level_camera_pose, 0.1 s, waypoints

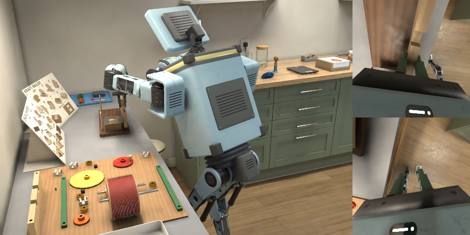R -141 691 1923, 1 100 0, 61 0 79, 38. L -354 687 2026, 0 100 0, 98 0 22, 20. Base. Camera 1620, -1 36 93, 100 4 0
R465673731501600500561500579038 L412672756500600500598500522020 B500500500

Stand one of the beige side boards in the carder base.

L412674756500600500598500522000
